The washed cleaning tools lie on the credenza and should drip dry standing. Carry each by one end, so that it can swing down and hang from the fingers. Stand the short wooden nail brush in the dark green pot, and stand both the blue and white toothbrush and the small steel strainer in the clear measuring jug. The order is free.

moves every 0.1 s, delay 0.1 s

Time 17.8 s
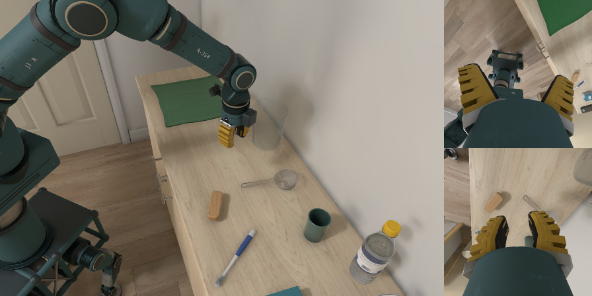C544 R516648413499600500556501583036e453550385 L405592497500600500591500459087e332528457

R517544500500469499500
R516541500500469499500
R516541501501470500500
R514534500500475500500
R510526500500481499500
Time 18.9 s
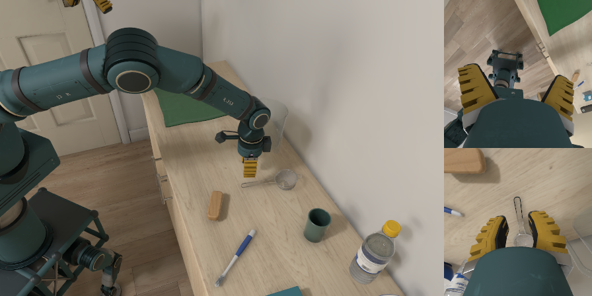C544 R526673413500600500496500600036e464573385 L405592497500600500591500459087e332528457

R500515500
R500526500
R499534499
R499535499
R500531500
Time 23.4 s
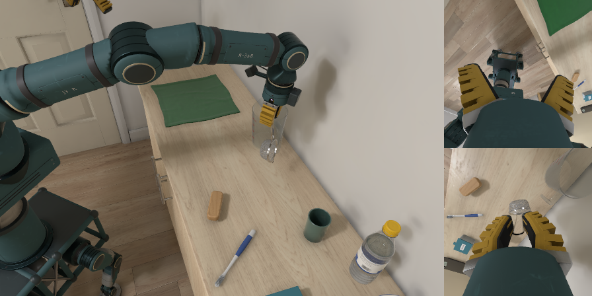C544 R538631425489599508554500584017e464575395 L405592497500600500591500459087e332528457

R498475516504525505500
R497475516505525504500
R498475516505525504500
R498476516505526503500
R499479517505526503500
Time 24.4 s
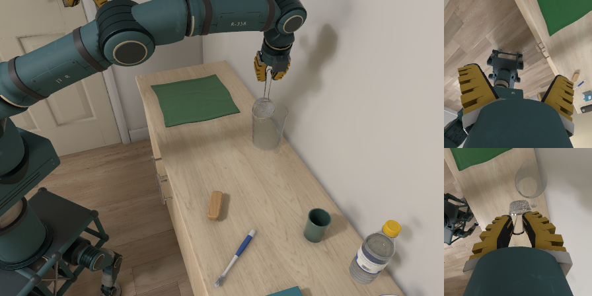C544 R537611441496594533599500511017e459563395 L405592497500600500591500459087e332528457

R503498515504522499500
R502498515504522499500
R502499515504522499500
R503499515504522499500
R503500516504522498500
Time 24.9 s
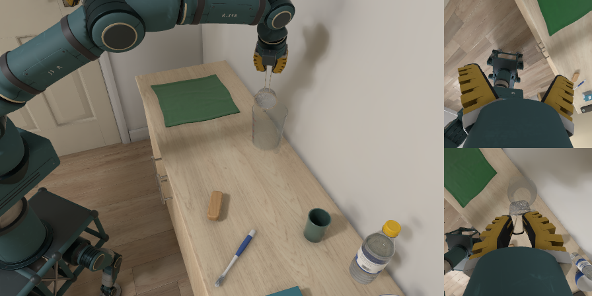C544 R538610449512591539596500471017e455556396 L405592497500600500591500459087e332528457

R503500515504522498500
R502500516504522498500
R503499515503521497500
R503499515503521497500
R502500512502517498500
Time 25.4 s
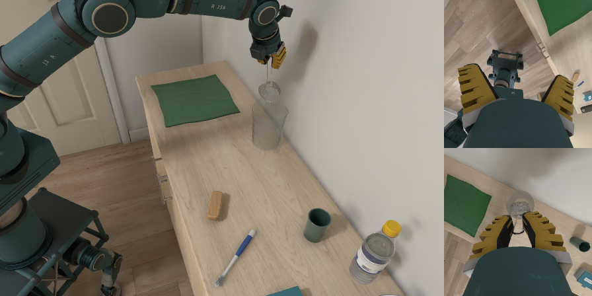C544 R540610457530588537578500437017e451551401 L405592497500600500591500459087e332528457

R501500509502513498500
R501500505501507499500
hold
hold
hold
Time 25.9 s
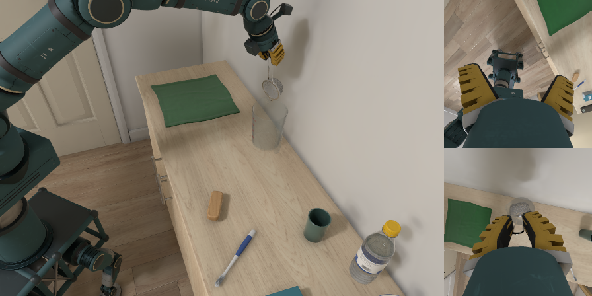C544 R540610461537587533567500425017e450550404 L405592497500600500591500459087e332528457

R503506502497500503500
R506513505494500506500
R509522507492500509500
R510527507491500510500
R507536505493500508500
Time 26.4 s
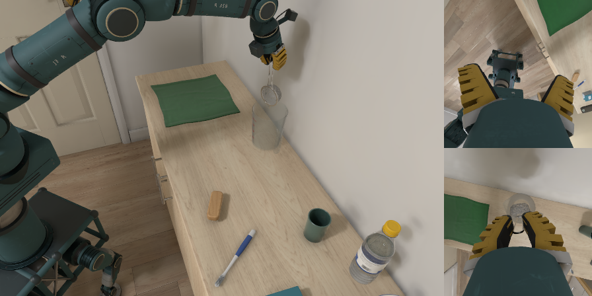C544 R543617463527593524567500426017e455565412 L405592497500600500591500459087e332528457

R504547504496500504500
R503550502
R502549501499500501500
R501547501
R502543502499500501500
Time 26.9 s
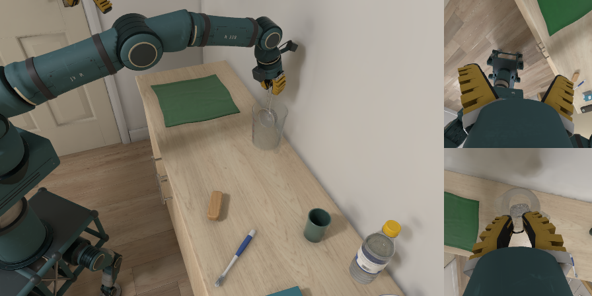C544 R545642464522595520567500425017e459582416 L405592497500600500591500459087e332528457

R501534501
R500524500
R500513500
hold
hold
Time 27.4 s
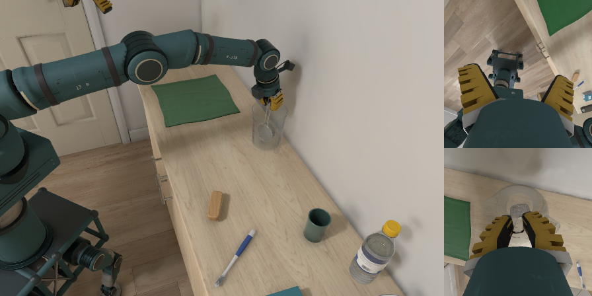C544 R545653464522596520567500425017e460590418 L405592497500600500591500459087e332528457

R500500500500500501520
hold
hold
hold
hold
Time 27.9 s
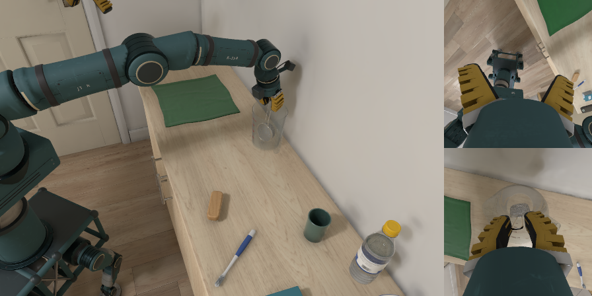C544 R545653464521596519567501425037e461591418 L405592497500600500591500459087e332528457

hold
hold
hold
hold
hold
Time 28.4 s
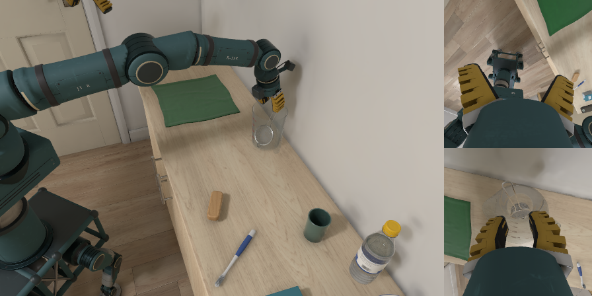C544 R545653464521596520567501425037e461591418 L405592497500600500591500459087e332528457

R497489498
R492479494500500500517
R484476484499497500500
R477485473497493502500
R474500464496489503500
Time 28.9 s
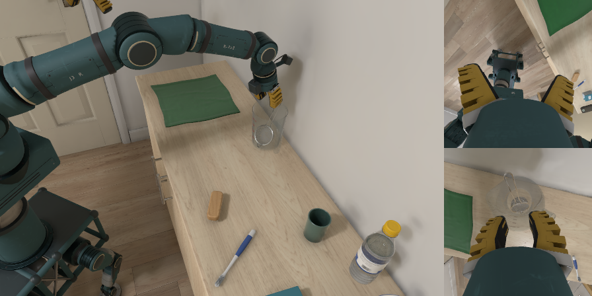C544 R539645458520596519570500429042e458572412 L405592497500600500591500459087e332528457

R473514459496487504500
R473521456496486505500
R473521457495486505500
R473521456495485504500
R473521457495486503500
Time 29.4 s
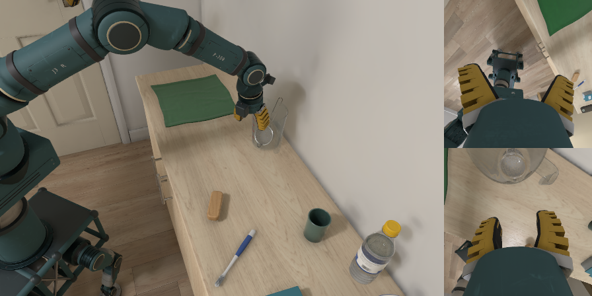C544 R525654436509599515586500448056e457560398 L405592497500600500591500459087e332528457

R473521456495486503500
R473521457495486503500
R473521457494486503500
R474520458494486502500
R474519458494487502500
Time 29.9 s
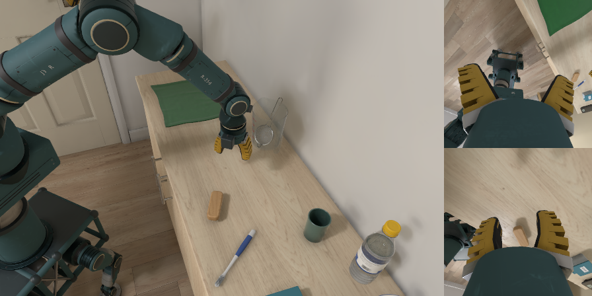C544 R512665414502600506596500471056e456556388 L405592497500600500591500459087e332528457

R476518461495488502500
R481515469496490501500
R486511477497493501500
R493505490498496500500
R498502496
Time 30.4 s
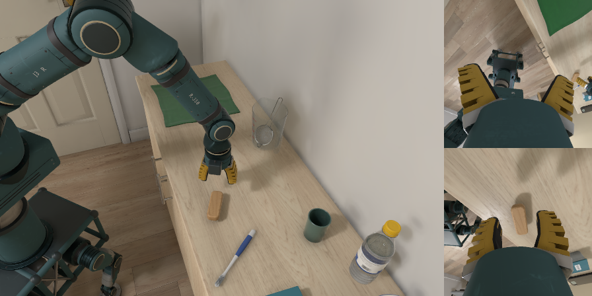C544 R503672399500600500599500487056e456555383 L405592497500600500591500459087e332528457

hold
hold
R500512500
R500525500
R500534500
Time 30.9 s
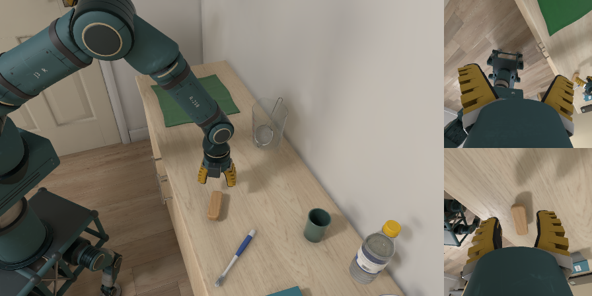C544 R503677399500600500599500487056e458558384 L405592497500600500591500459087e332528457

R500534500
R500528500
R500520500
R500510500
R500504500
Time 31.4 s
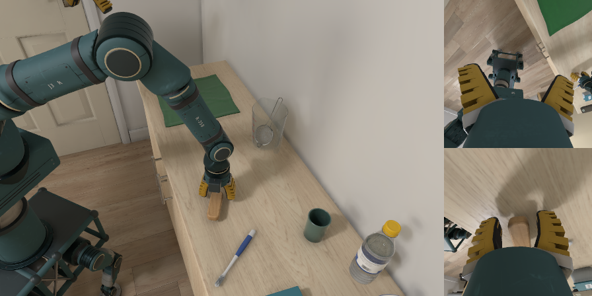C544 R503689399500600500599500487056e462568386 L405592497500600500591500459087e332528457

hold
R500500500500500500476
hold
hold
hold
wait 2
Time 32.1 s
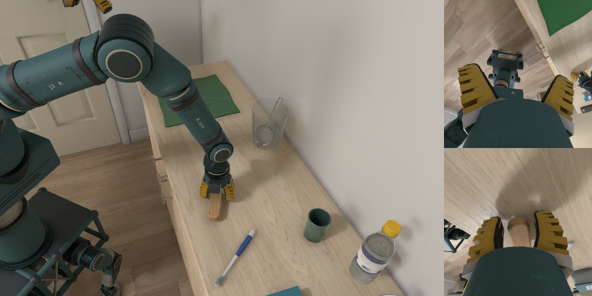C544 R503690399500600500599500487035e462568386 L405592497500600500591500459087e332528457

hold
hold
R500490499500500500497
R499480496
R498468488
R497463480
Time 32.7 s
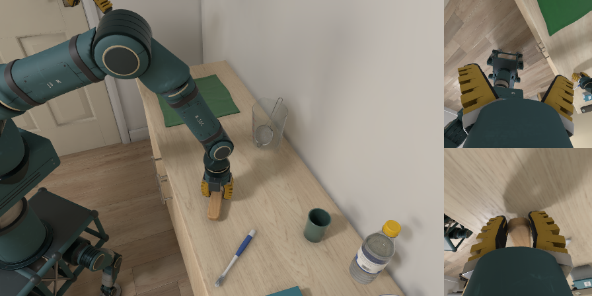C544 R503684398500600500599500487035e460562384 L405592497500600500591500459087e332528457

R500458475501502500500
R505456474503505500500
R517462478507512499500
R530469482511518498500
R537477486512522497500
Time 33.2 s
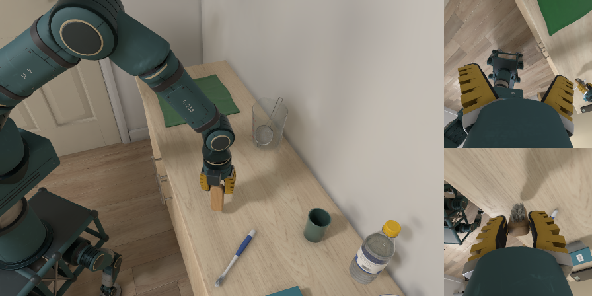C544 R507664387502600507597499475035e453550371 L405592497500600500591500459087e332528457

R538481489512522495500
R539482491512523494500
R538483490512523493500
R540484490511523492500
R539486490510523491500
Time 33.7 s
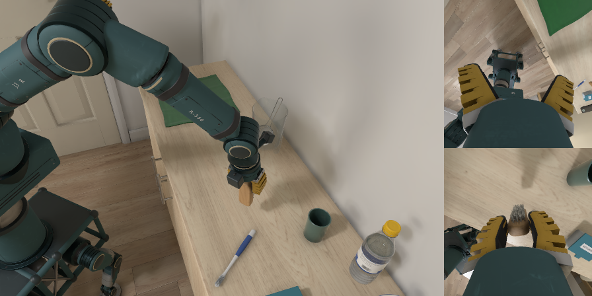C544 R527654381518595524579500439035e454554364 L405592497500600500591500459087e332528457

R538488490509522490500
R536491490507522490500
R534494491506521491500
R534496492505520491500
R533498491504520490500
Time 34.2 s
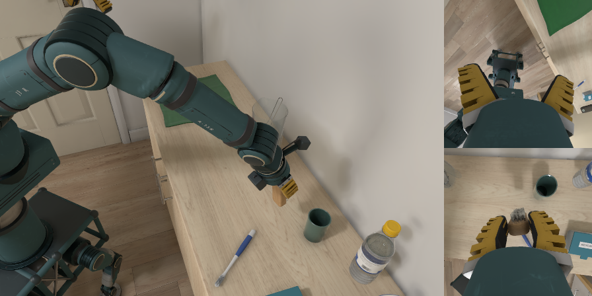C544 R546649376542587525550501413035e456559363 L405592497500600500591500459087e332528457

R534499491503521490500
R534500491503520490500
R534500492502520490500
R528501492501517492500
R519500496500512494500
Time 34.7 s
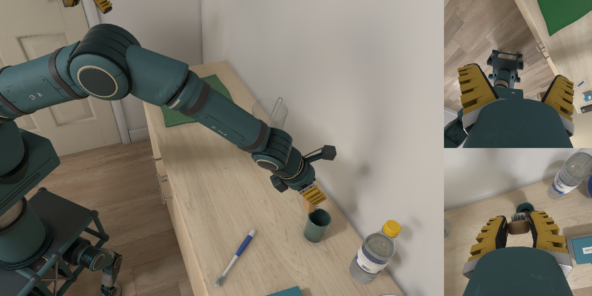C544 R564648372563577511516501401035e462567370 L405592497500600500591500459087e332528457

R510500497500506496500
hold
hold
R500500501
R500500501499500501500
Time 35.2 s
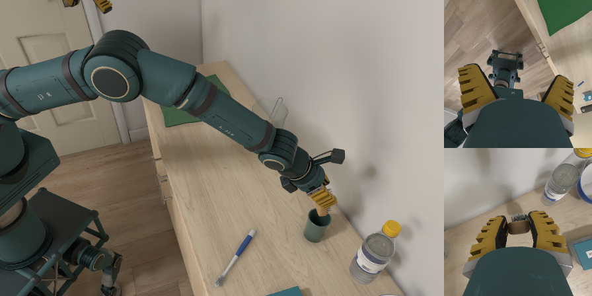C544 R567648370567574506508500400035e462569372 L405592497500600500591500459087e332528457

R502503500499500504500
R505507500499500508500
R506509501500500511500
R506510501499500511500
R504511500499500508500
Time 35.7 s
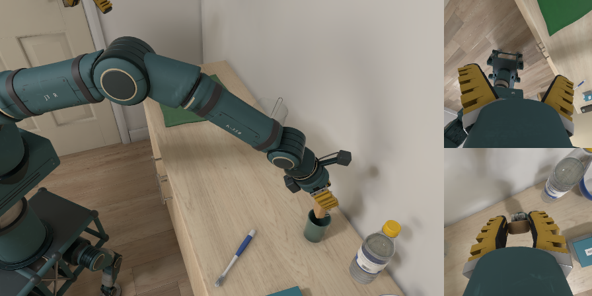C544 R569651371557582505508500400035e466577376 L405592497500600500591500459087e332528457

R502514501499500505500
R501519500
R500523500
R500530499
R500534500
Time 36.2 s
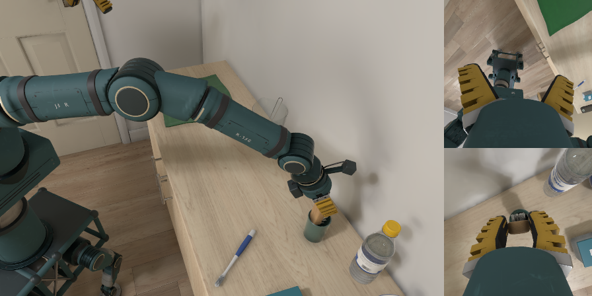C544 R570660371552585504508500400035e468587377 L405592497500600500591500459087e332528457

R500531500
R500521500
R500511500
hold
R500500500
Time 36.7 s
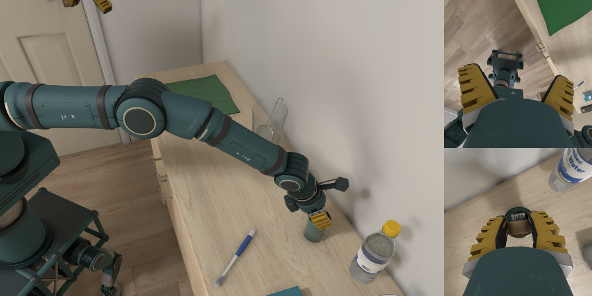C544 R570672371552585504508500400035e469595377 L405592497500600500591500459087e332528457

hold
R500500500500500500513
hold
R500500500
hold
hold
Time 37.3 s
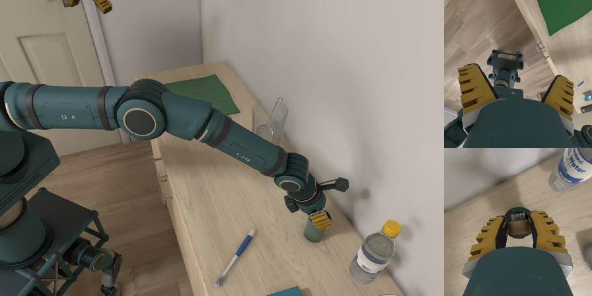C544 R570672371552585504508500400037e469595377 L405592497500600500591500459087e332528457

hold
hold
hold
hold
hold
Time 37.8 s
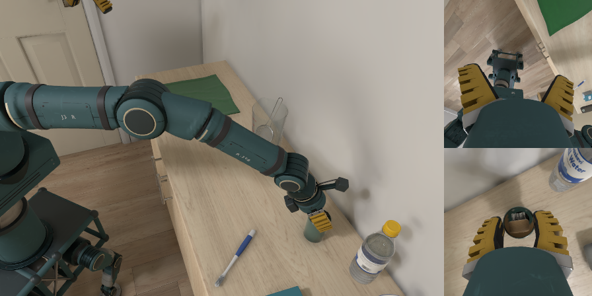C544 R570672371552585504508500400049e469595377 L405592497500600500591500459087e332528457

hold
hold
hold
R496489500
R490478500500502501479
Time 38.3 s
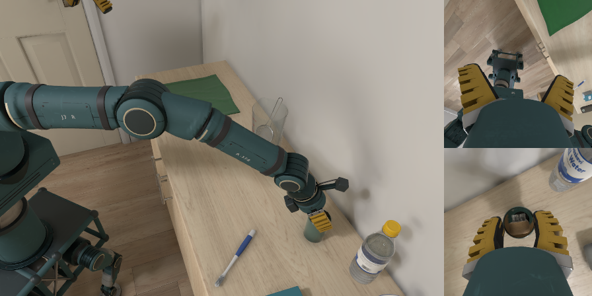C544 R570672371552585504508500400049e468593377 L405592497500600500591500459087e332528457

R482471497500509502500
R474478491501516504500
R471489486501524506500
R470499482501529508500
R469505481502532508500
